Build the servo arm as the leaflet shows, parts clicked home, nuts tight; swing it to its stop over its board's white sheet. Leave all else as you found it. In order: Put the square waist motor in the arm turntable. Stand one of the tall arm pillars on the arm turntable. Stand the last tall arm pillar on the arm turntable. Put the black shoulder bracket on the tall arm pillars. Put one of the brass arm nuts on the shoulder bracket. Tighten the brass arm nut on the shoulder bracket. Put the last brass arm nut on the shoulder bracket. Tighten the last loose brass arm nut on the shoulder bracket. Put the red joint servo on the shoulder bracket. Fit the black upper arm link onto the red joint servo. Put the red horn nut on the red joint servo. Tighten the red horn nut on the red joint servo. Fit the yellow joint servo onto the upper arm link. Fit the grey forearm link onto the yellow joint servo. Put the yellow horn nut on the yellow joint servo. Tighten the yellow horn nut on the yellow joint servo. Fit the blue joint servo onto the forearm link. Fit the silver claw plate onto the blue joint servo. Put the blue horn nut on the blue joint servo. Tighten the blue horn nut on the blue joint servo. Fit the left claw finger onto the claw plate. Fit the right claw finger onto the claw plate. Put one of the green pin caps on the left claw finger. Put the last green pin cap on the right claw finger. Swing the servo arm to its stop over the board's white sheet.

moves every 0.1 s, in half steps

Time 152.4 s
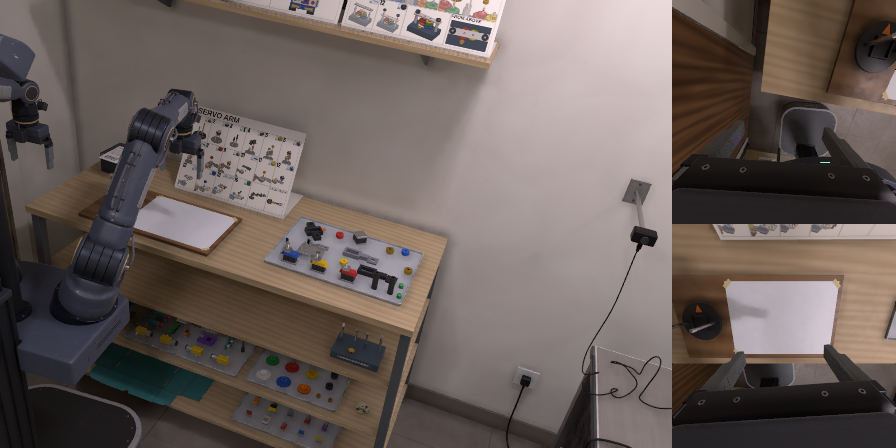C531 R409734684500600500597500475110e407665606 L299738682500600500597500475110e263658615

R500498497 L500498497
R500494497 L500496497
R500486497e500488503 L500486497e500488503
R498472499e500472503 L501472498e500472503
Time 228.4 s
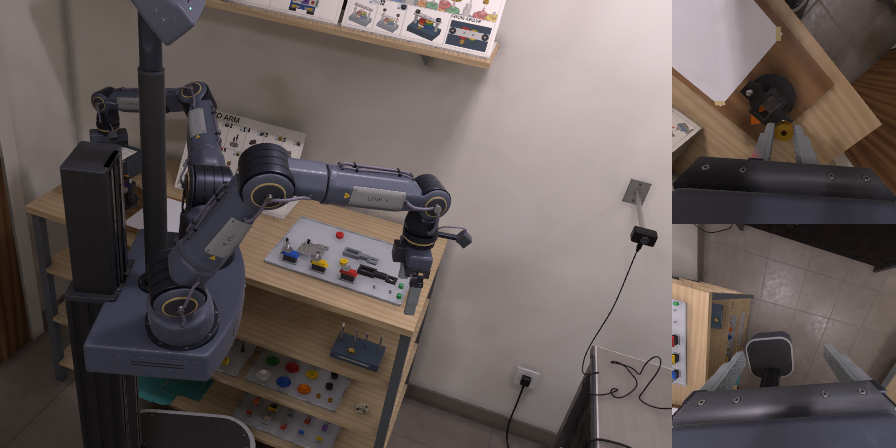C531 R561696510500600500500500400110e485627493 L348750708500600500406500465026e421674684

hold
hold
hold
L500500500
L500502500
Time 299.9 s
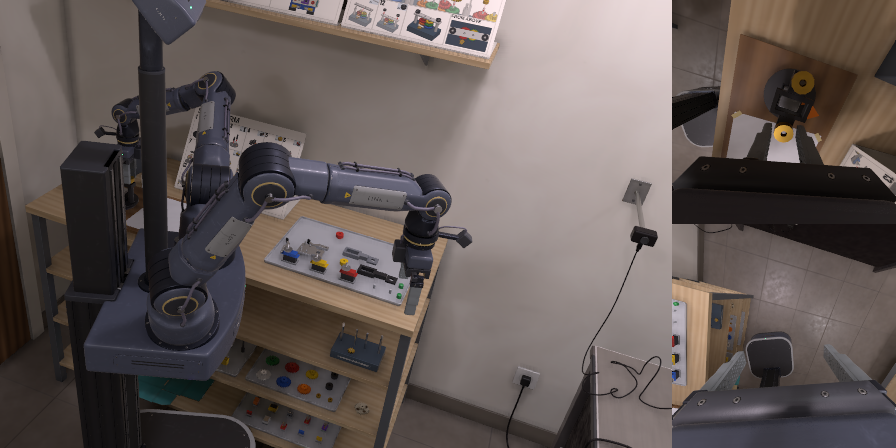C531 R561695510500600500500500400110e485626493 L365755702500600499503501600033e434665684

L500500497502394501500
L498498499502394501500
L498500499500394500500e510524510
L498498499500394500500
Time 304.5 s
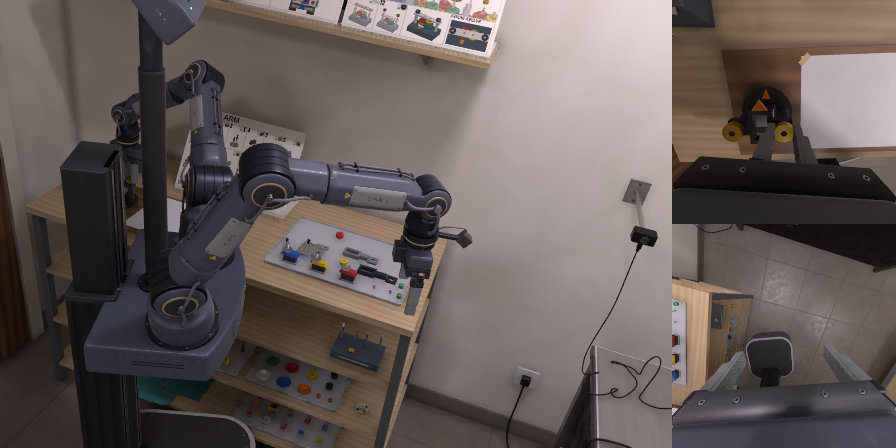C531 R561696510500600500500500400110e485626493 L365755702500600500584500446024e427655677

L498500499500606500500
L498500499500602500500
L498500499500604500500
L498500499500598500515e490490490
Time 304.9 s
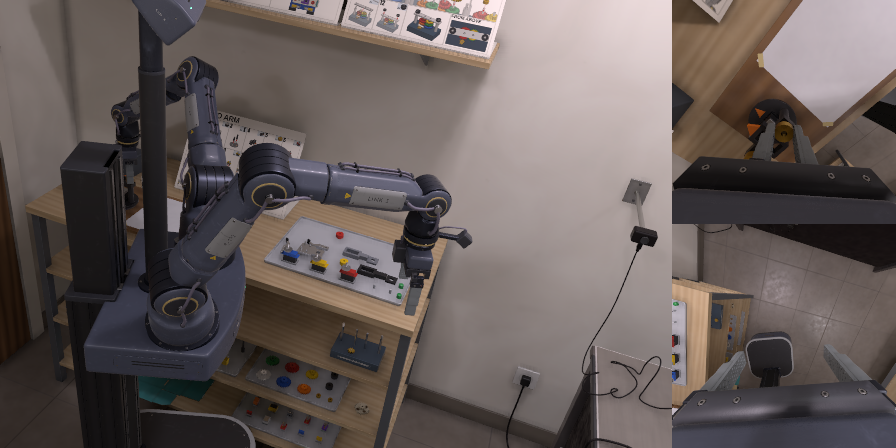C531 R561696510500600500500500400110e485626493 L365755702500600500523500403024e423652674

L498498499500560500509
hold
hold
L500500497500492500500
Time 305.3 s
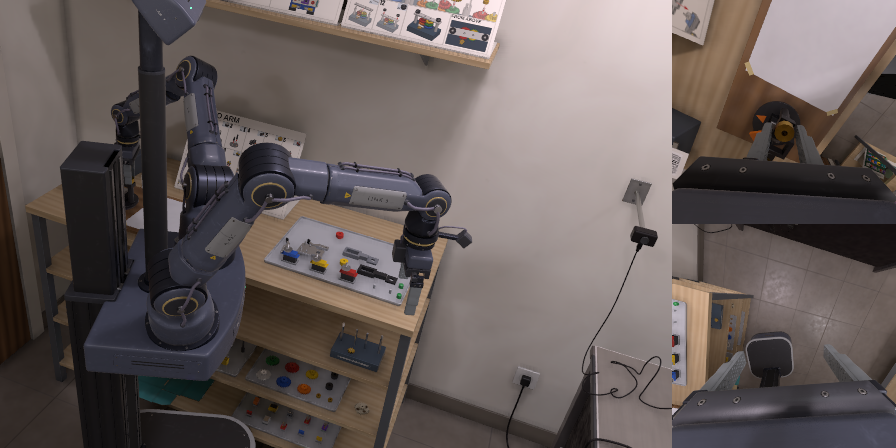C531 R561696510500600500500500400110e485626493 L365755702500600500505500400033e422651673

L500500497500456500500
L500500497500418500500
L501498498500400500500
L500498497500396500500
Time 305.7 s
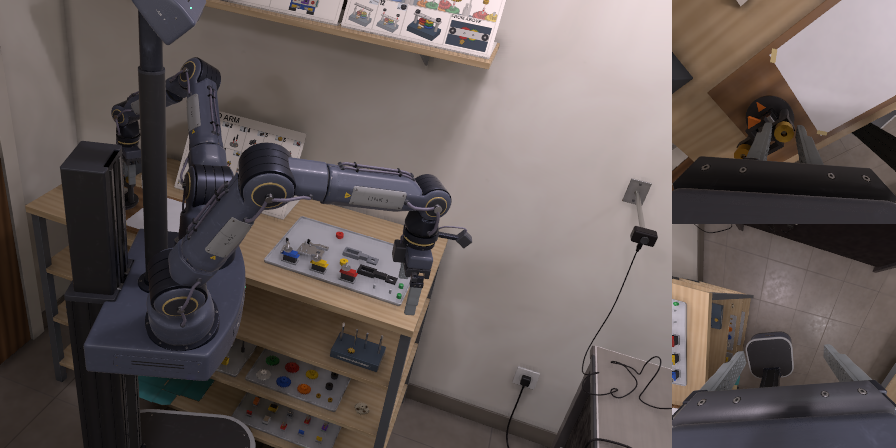C531 R561696510500600500500500400110e485626493 L365755702500600500562500421033e424653675

L498498499500394500500
L498498499500396500500
L498500499500396500500e519520517
L500500497500398500500
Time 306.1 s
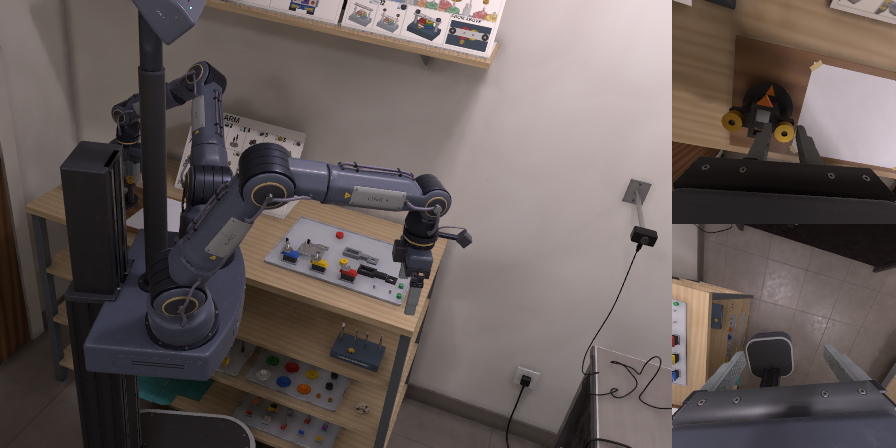C531 R561696510500600500500500400110e485626493 L365755702500600500598500478033e428656678

L498498499500396500500
L498498499500398500500
L500498497500396500500
L500500497500394500500
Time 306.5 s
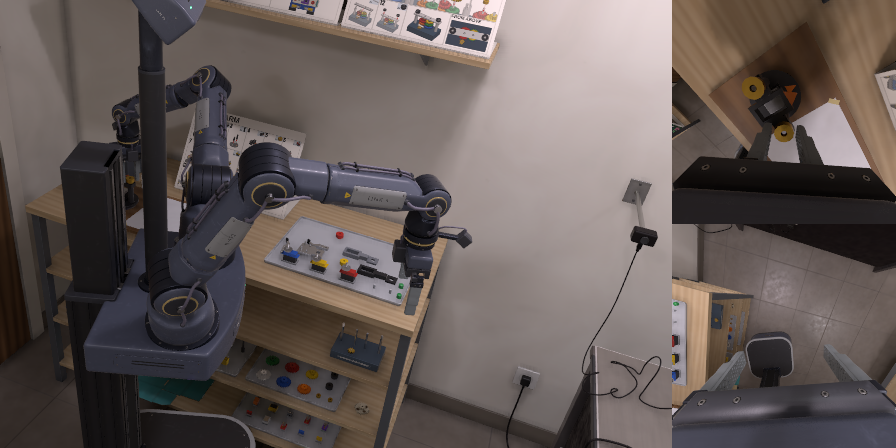C531 R561696510500600500500500400110e485626493 L365755702500600499579501561033e431660681

L498500499500398500500e515524514
L498498499500396500500
L500500497502396501500
L500498497502398501500
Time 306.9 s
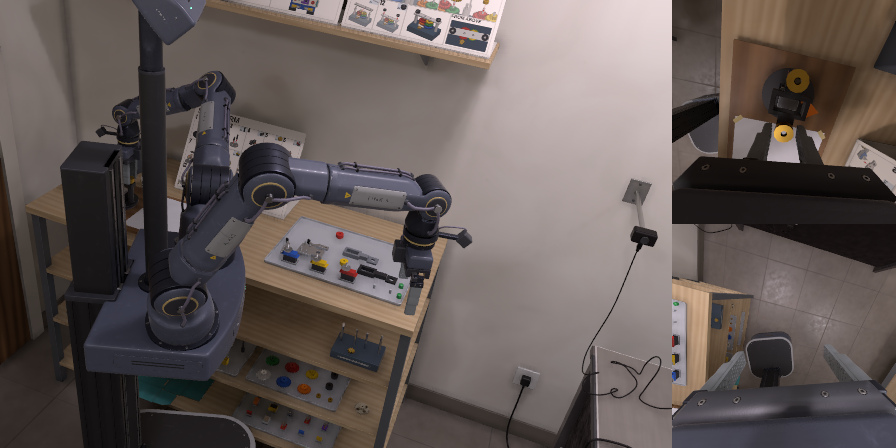C531 R561696510500600500500500400110e485626493 L365755702500600500522501598033e434664683

L500498497500396500500
L498498499500394500500
L498500499501396498500e510524510
L498500499501396498500
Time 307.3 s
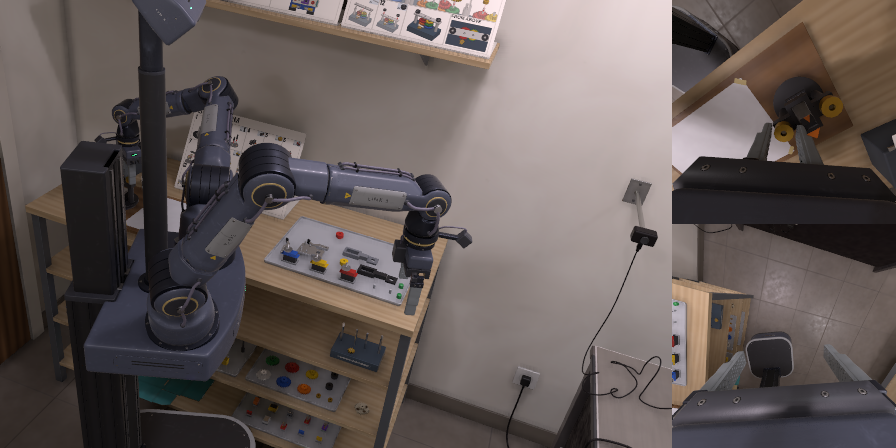C531 R561696510500600500500500400110e485626493 L365755702500600500438501579033e436668685

L498500499500398500500
L500498497500396500500
L500498497500396500500e510518507
L500498497500402500500
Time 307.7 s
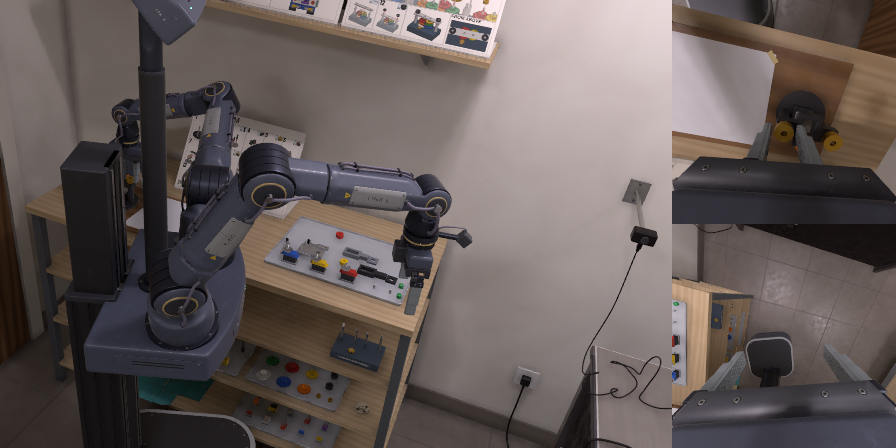C531 R561695510500600500500500400110e485626493 L365755702501600500401501514033e438672687

L498500499500440500500
L498498499500478500500
L498498499
L500498497502500501481
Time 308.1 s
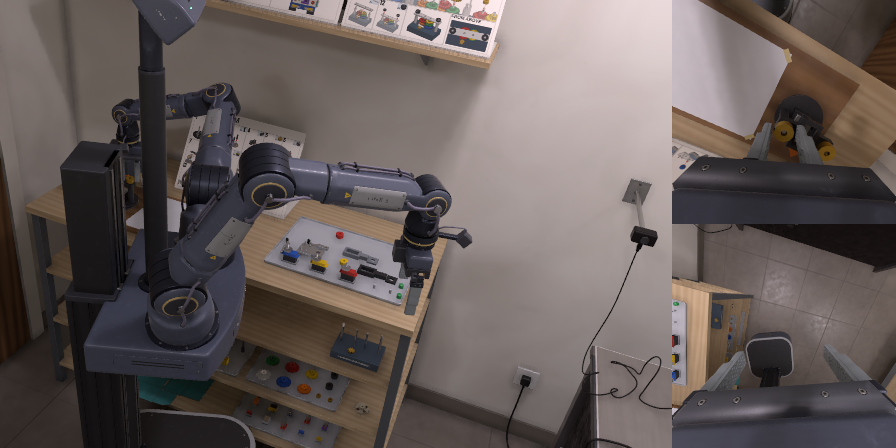C531 R561696510500600500500500400110e485626493 L365755702500600499400500495033e438673687

hold
L498498499500500500500
hold
hold
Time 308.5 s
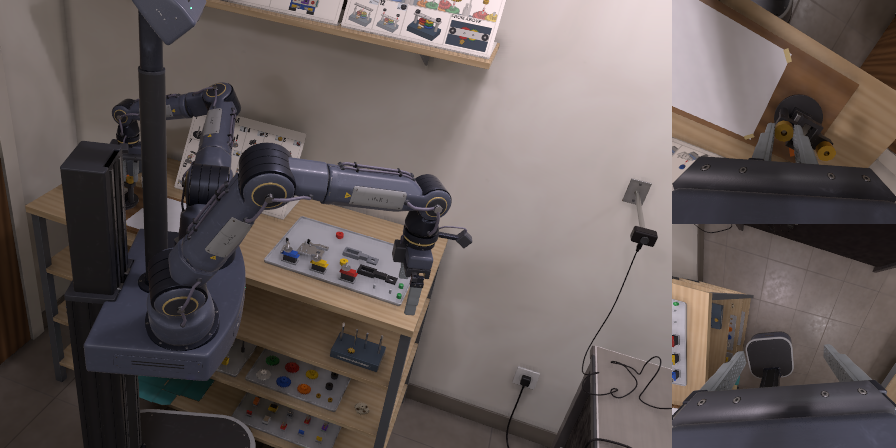C531 R561696510500600500500500400110e485626493 L365755702500600500400500495025e438673687

L500500497
hold
hold
L500500497500542500500
L500500497500584500500e495490496
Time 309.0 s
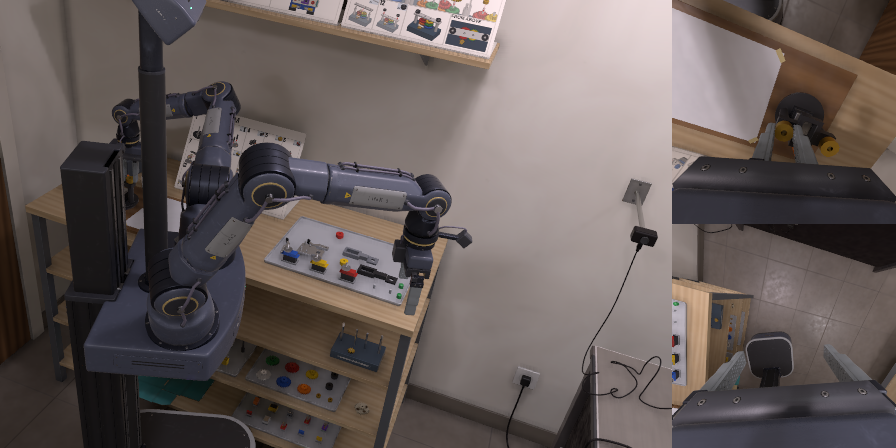C531 R561696510500600500500500400110e485626493 L365755702500600500401500517024e438672687

L500500497500600500500
L498500496500600500500
L498500496500600500500
L497500498500602500500e492486494
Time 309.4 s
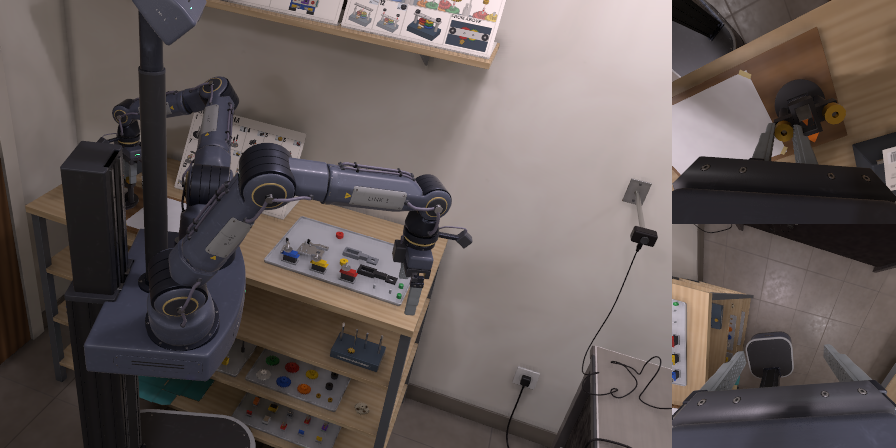C531 R561696510500600500500500400110e485626493 L365755702500600500440500580024e436668685

L497500498500602500500
L497500498500600500500
L497500498500602500500
L497500498500600500500e490486493
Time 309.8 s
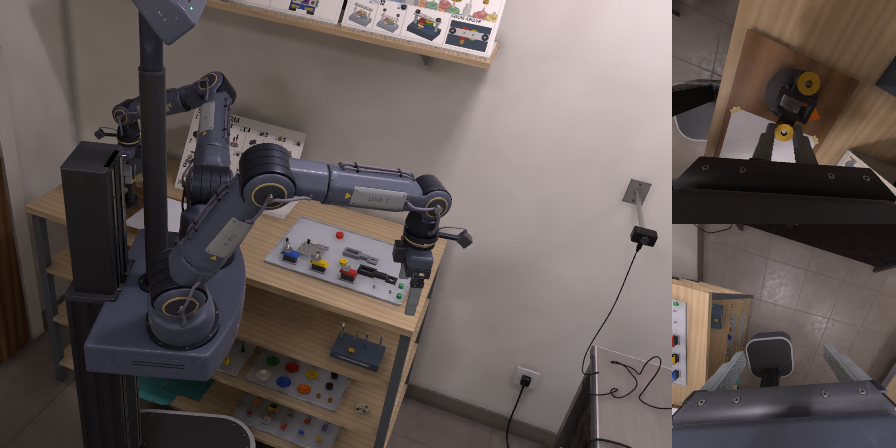C531 R561696510500600500500500400110e485626493 L365755702500600500512500599024e434664683

L498500499500600500500
L498500499500600500500
L497500500500602500500
L497500500500602500500
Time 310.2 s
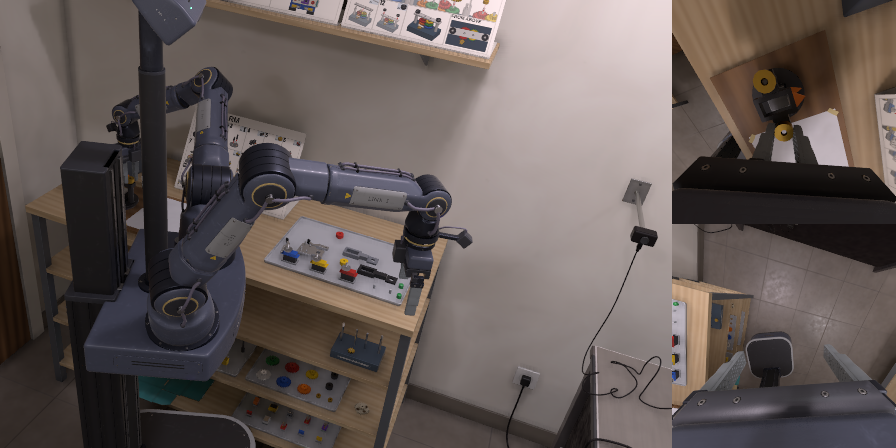C531 R561696510500600500500500400110e485626493 L365755702500600500577500563024e432661681

L497500500500602500500e489488491
L497500500500600500500
L497500500500600500500
L497500500500592500500
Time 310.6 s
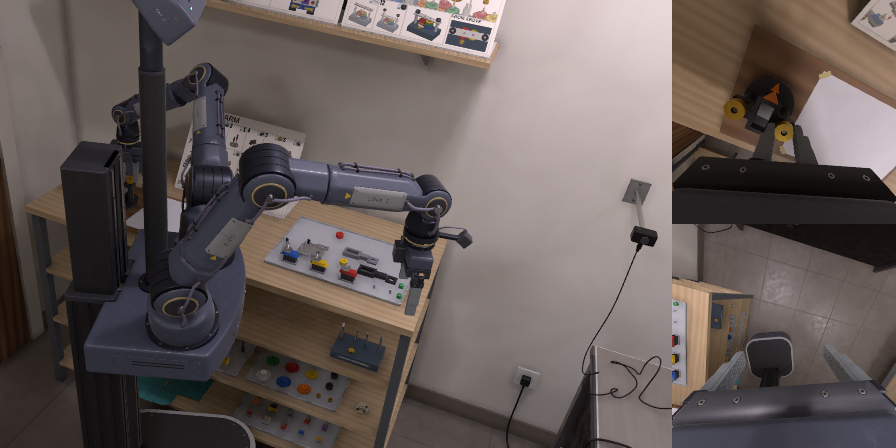C531 R561696510500600500500500400110e485626493 L365755702500600500600500502024e429657679

L499500502500558500500
hold
L500500500500504500500
hold
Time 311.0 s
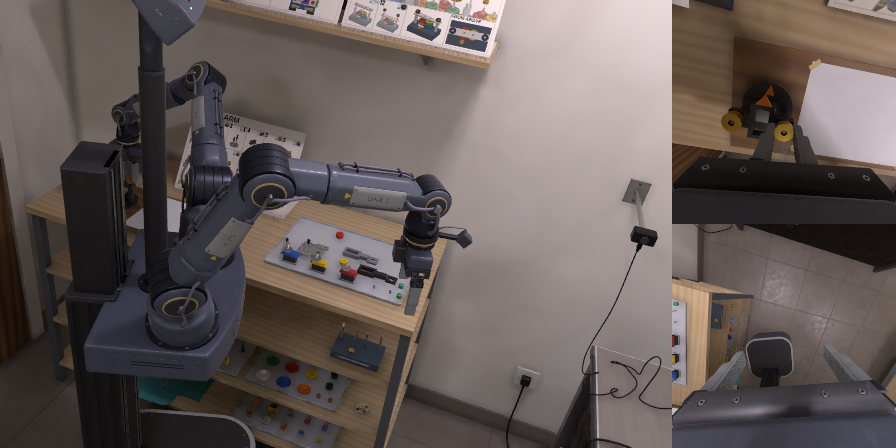C531 R561696510500600500500500400110e485626493 L365755702500600500597500476024e428656678

hold
L500500500500508500500
L500500500500518500500
L500500500500522500500
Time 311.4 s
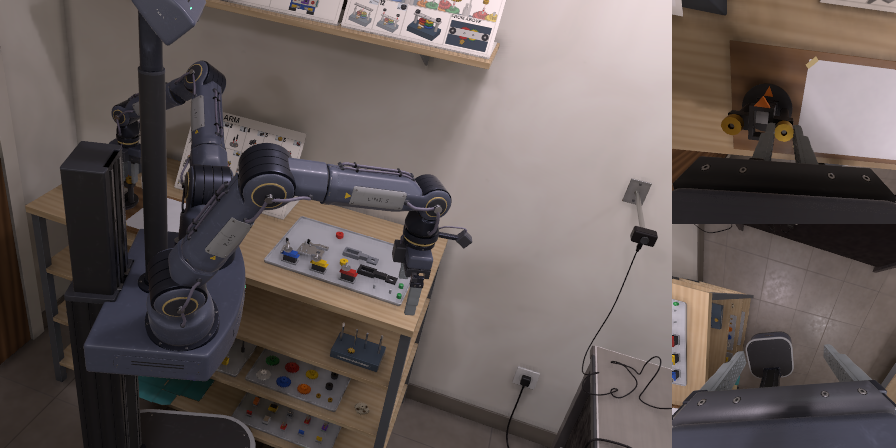C531 R561696510500600500500500400110e485626493 L365755702500600500595500469024e427656678

L500500500500520500500
L500500500500522500500
L500500500500522500500
L500500500500522500500
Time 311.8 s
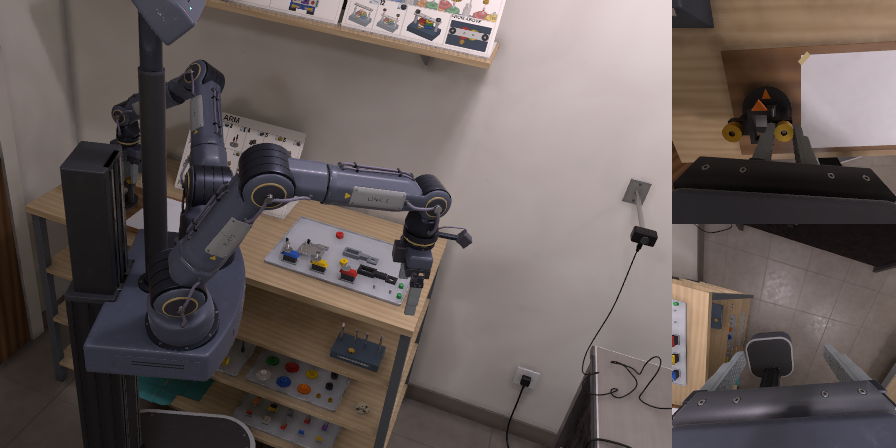C531 R561696510500600500500500400110e485626493 L365755702500600500588500453024e427655677

L500500500500522500500
L500500500500522500500
L500500500500522500500
L500500500500522500500
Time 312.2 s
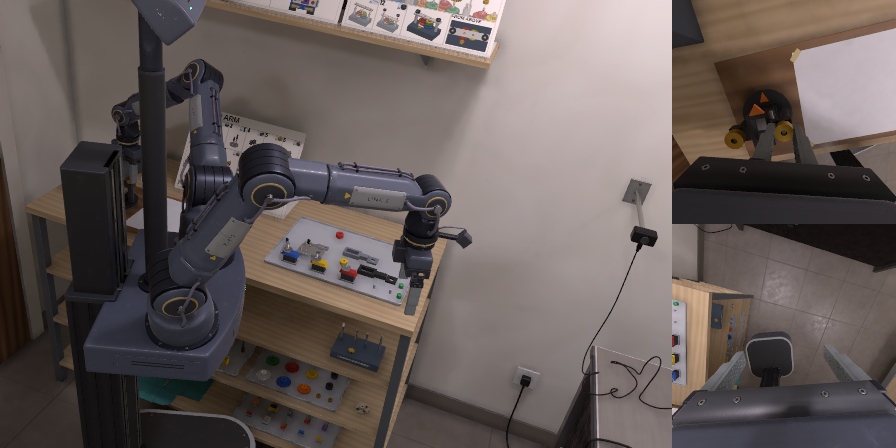C531 R561696510500600500500500400110e485626493 L365755702500600500579500439024e426654676

L500500500500522500500
L500500500500522500500
L500500500500522500500
L500500500500524500500
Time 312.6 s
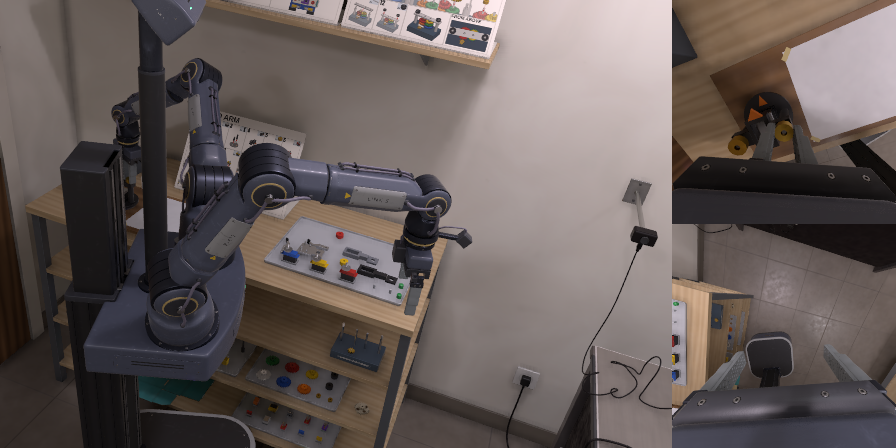C531 R561696510500600500500500400110e485626493 L365755702500600500568501427024e425653676

L500500500500524500500e500502503
L500500500500522500500
L500500500500522500500
L500500500500518500500
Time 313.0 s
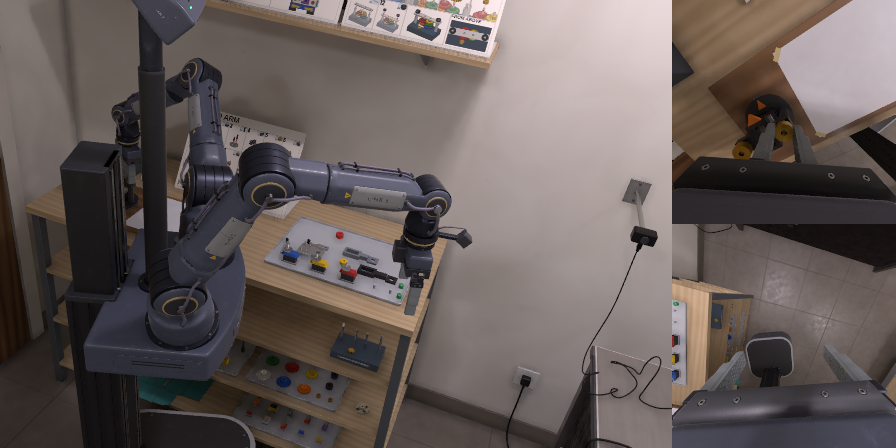C531 R561696510500600500500500400110e485626493 L365755702500600500556500417025e425653676

L500500500500512500500
L500500500501510498500
L498498499500498500500
hold
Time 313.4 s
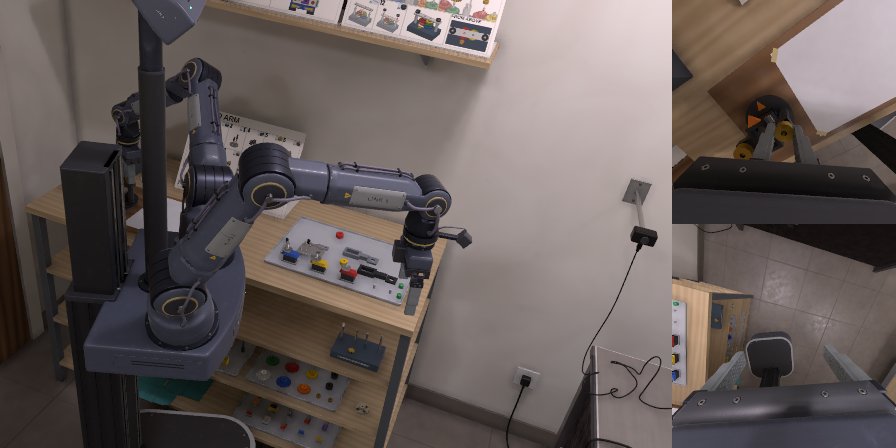C531 R561696510500600500500500400110e485626493 L365755702500600500554500416025e425653676

hold
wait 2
L498498499500498500515
L498498499500498500509
hold
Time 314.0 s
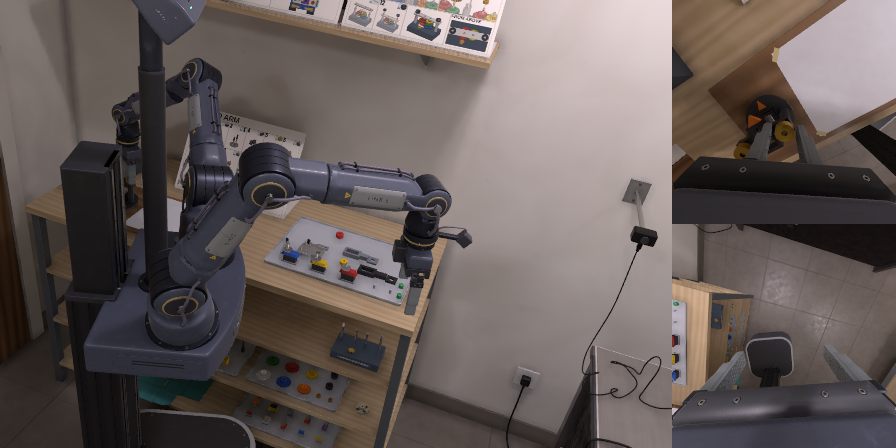C531 R561696510500600500500500400110e485626493 L365755702499600500555500417039e425653676

L500500497
L500492497
L500478497501500498500
L506466499501498498500
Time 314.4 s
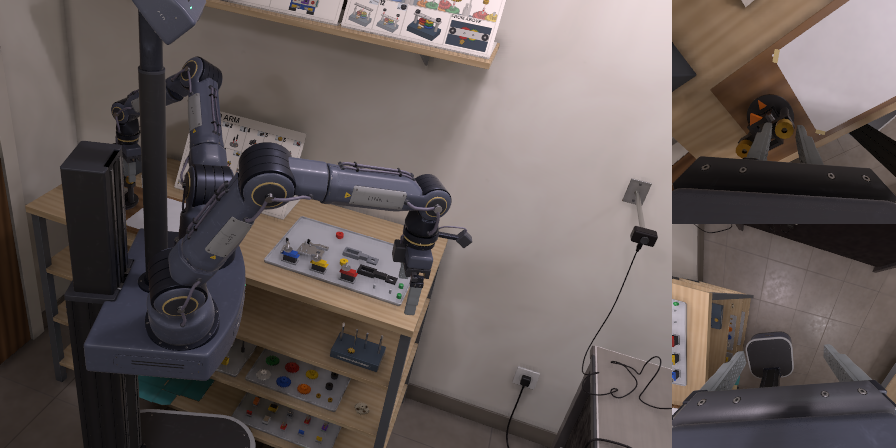C531 R561696510500600500500500400110e485626493 L365752702500600500556500417033e425652675

L520462500500494500500
L546470502500486500487
L574486506500478500500
L595500507500472500500
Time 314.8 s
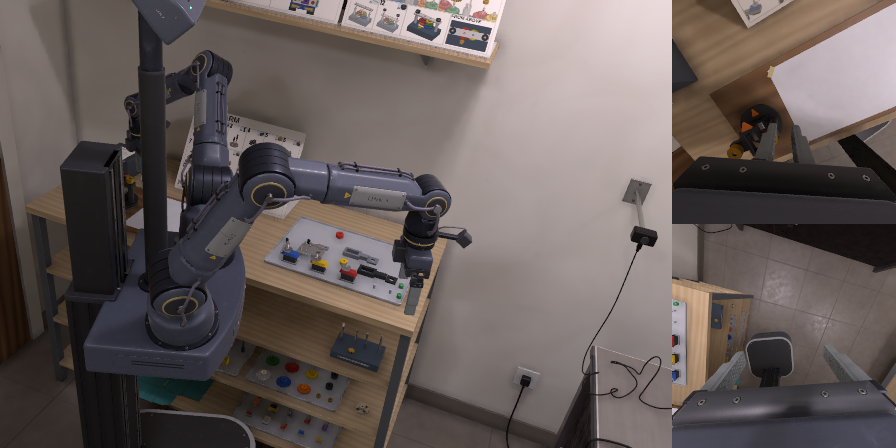C531 R561696510500600500500500400110e485626493 L378748703500600500566500425020e433646672

L605504505500468500500
L607504501500466500500
L607506499500466500500
L608506497501466498500
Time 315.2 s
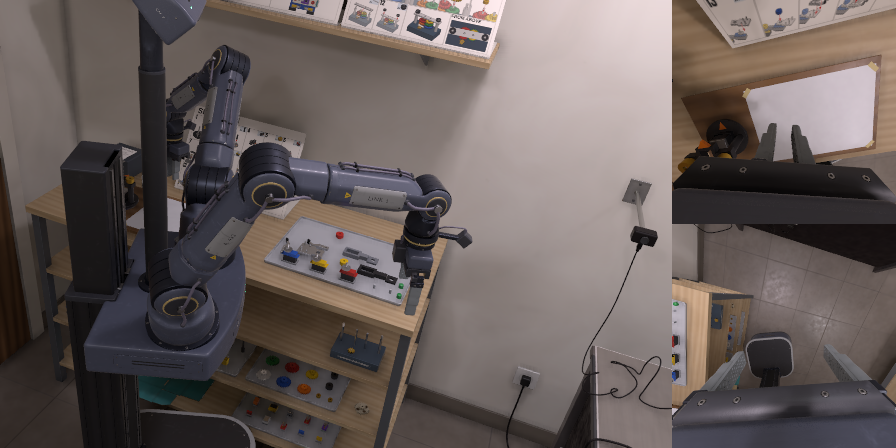C531 R561696510500600500500500400110e485626493 L401749704499600501583501444020e445639667

L605506495500466497500
L604506492498466499500
L607506489500464500500e549482472
L606506483500464500500
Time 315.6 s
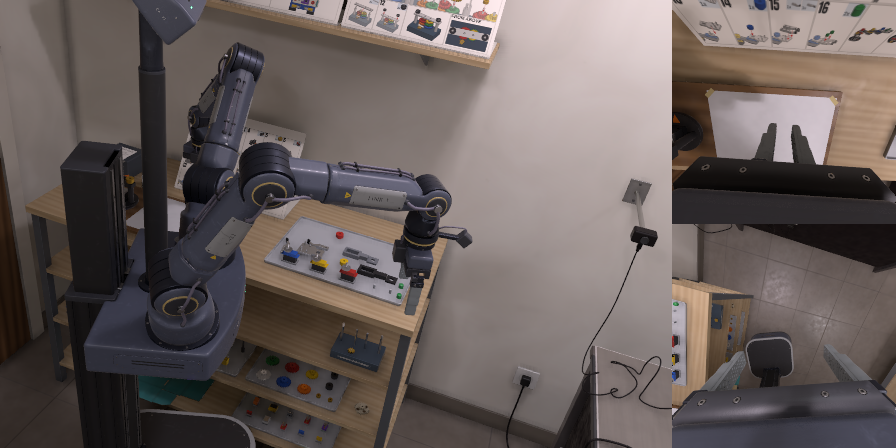C531 R561696510500600500500500400110e485626493 L425750702499600501595501468020e455634660

L603506481498466499500
L603506478500466497500
L602504475501464498500
L602504472500464500500
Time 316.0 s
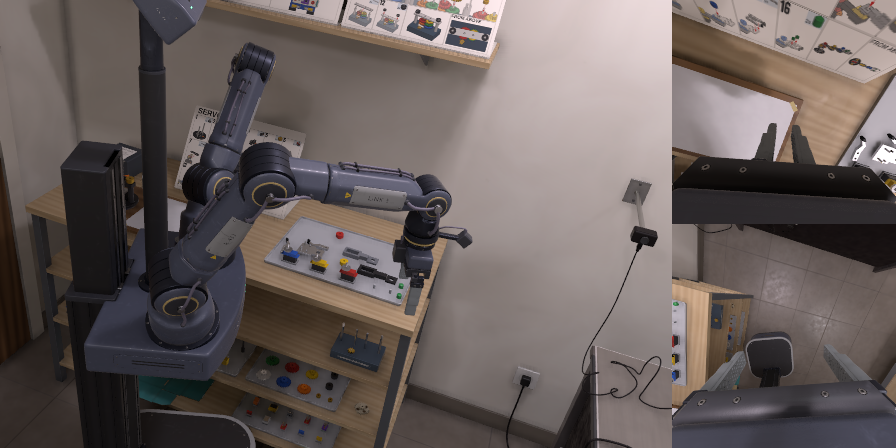C531 R561696510500600500500500400110e485626493 L448752697500600500600500493020e463631653

L600506468500464500500
L601506464500464500500
L600506461500464500500
L601506457498462499500
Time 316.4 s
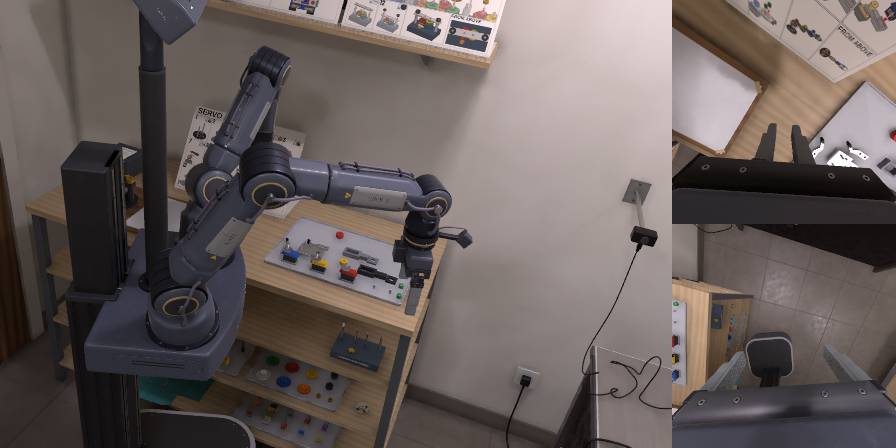C531 R561696510500600500500500400110e485626493 L467753690499600500599501517020e473630646

L598506454500462497500e560506455
L592506452501464498500
L596506447500464500500
L593506445500464500500
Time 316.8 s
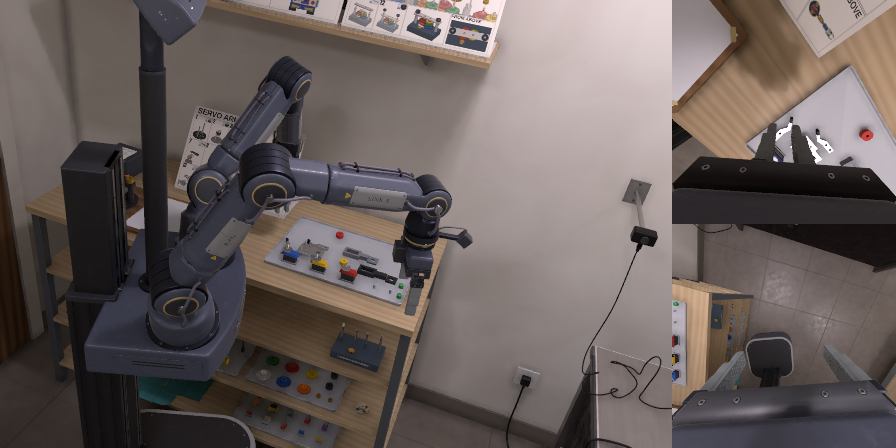C531 R561696510500600500500500400110e485626493 L489755679499600500590501543020e487632635

L589506442501466498500
L589504440500466497500
L589504437498464499500
L585506434500464500500
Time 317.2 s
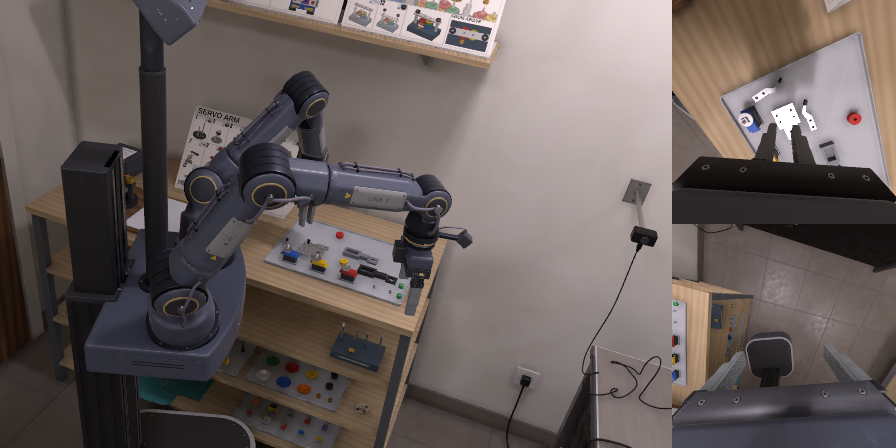C531 R561696510500600500500500400110e485626492 L511757665499600500573501568020e497635621

L585506432501466498500
L579506430500466497500
L579506427498466499500
L577506426500468500500
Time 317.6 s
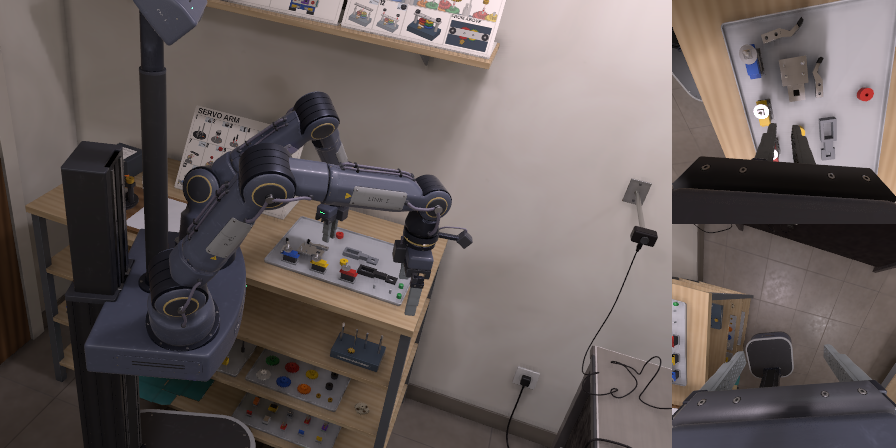C531 R561696510500600500500500400110e485626492 L529758649499600500554500584020e505641604

L576506424500468500500
L565510431498472499500
L547518448498478499500
L529520469500486497500
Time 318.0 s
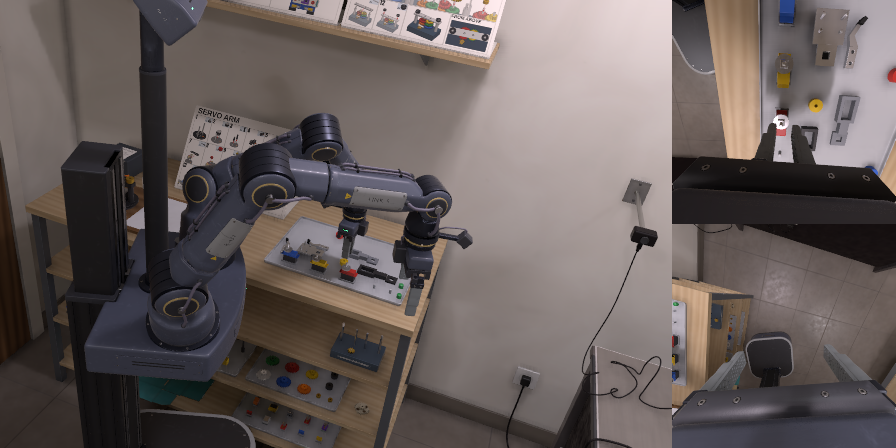C531 R561696510500600500500500400110e485626492 L541761637499600500538500593020e509648590

L510516487
L501510498500498500500
hold
L497500500
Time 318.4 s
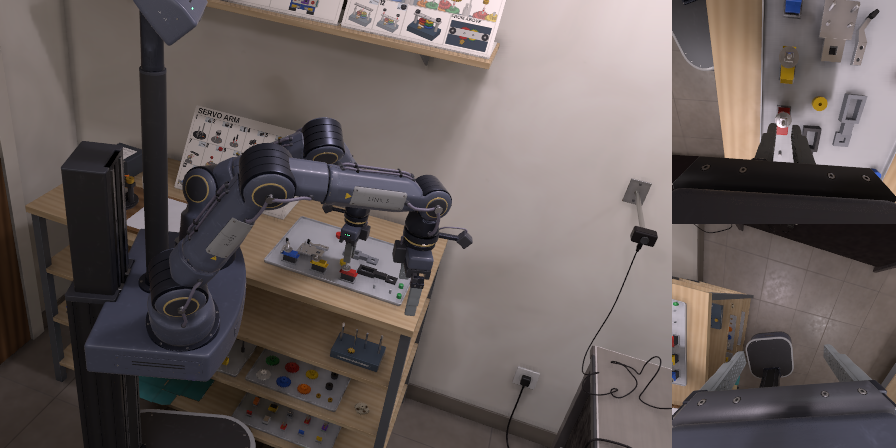C531 R561696510500600500500500400110e485626492 L543763635499600500535500594020e510650589

hold
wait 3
L498500503
hold
hold
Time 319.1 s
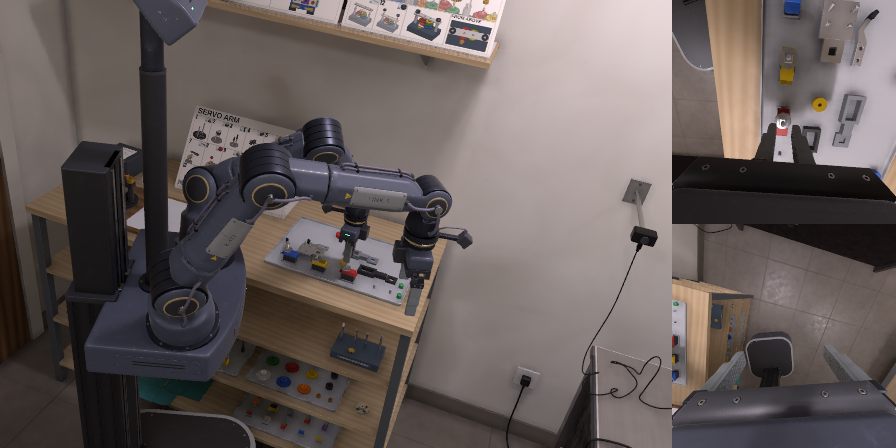C531 R561696510500600500500500400110e485626492 L542764635499600500535500594020e510650589

hold
L496520499500498500500e511518499
L494542498500496500500e520528503
L496538499e518524503
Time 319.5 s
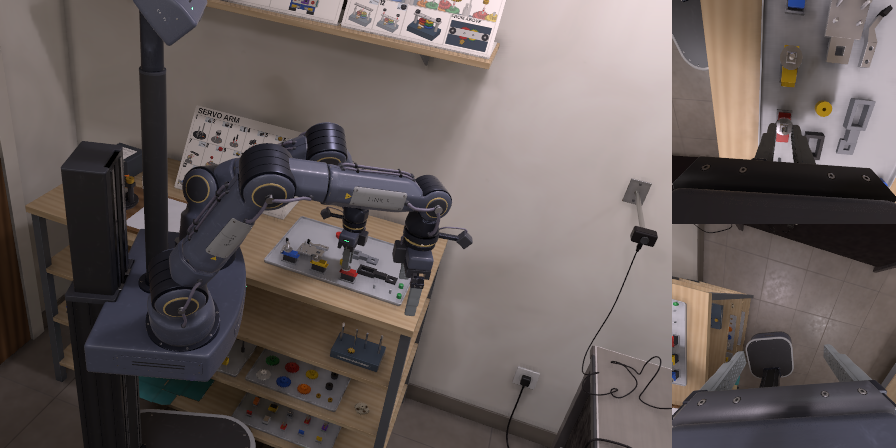C531 R561696510500600500500500400110e485626492 L542769635499600500534500594020e513653590

L498516499
L498504499
L497500500
hold
L497498500500500500480
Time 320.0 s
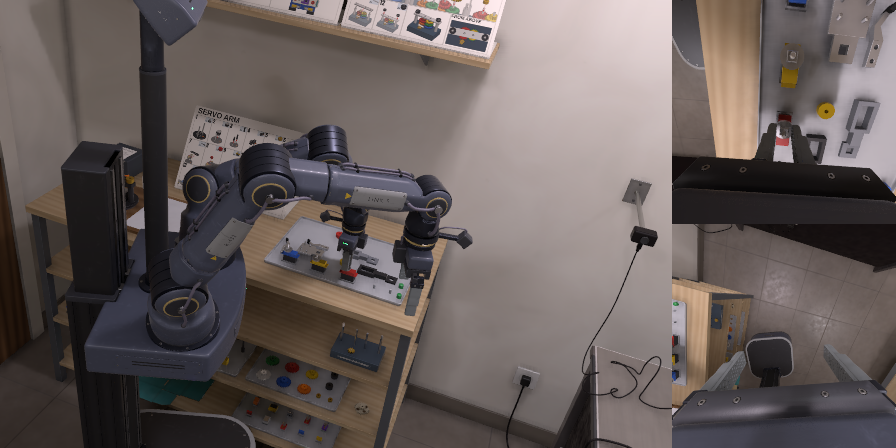C531 R561696510500600500500500400110e485626492 L542771635499600500534500594020e514655590

hold
hold
hold
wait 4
L500490500
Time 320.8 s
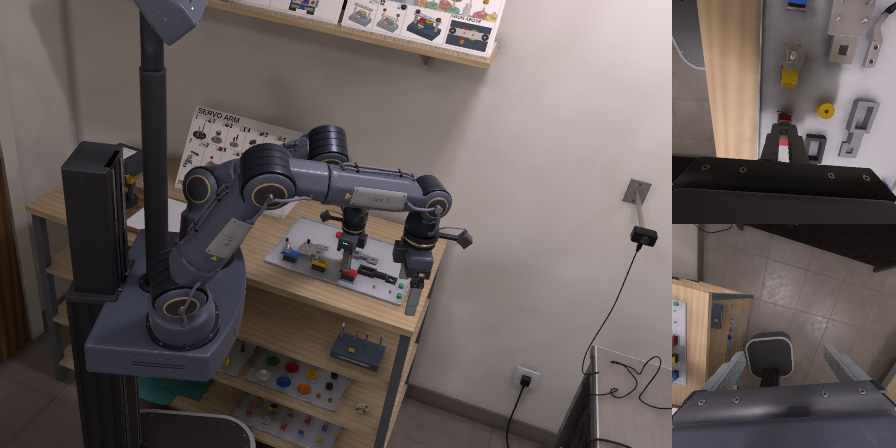C531 R561696510500600500500500400110e485626492 L542771635499600500534500594011e514655590

L496478502
L489458511498502499500
L477446523498506499500
L457446543500512500500
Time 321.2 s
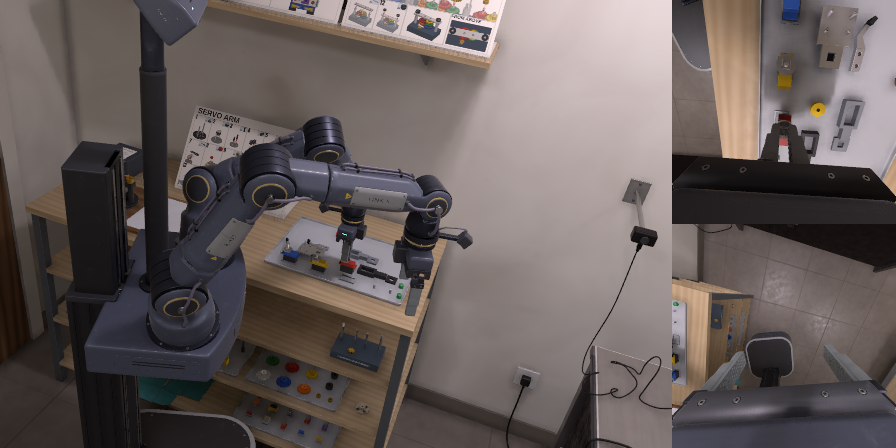C531 R561696510500600500500500400110e485626492 L540763638500600499536501593011e510649591

L438454561502518501500
L427466572500520500500
L420480575500522500500
L420486572500524500500
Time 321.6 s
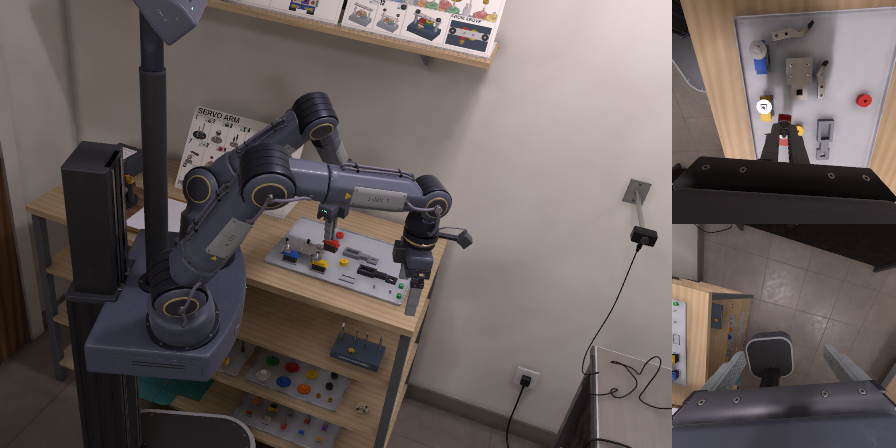C531 R561696510500600500500500400110e485626492 L527756650500600500547500588011e504639604

L417486570500524500500e476476565
L415486568502524501500e471478564
L415486566502524501500e466480564
L411486563500524500500
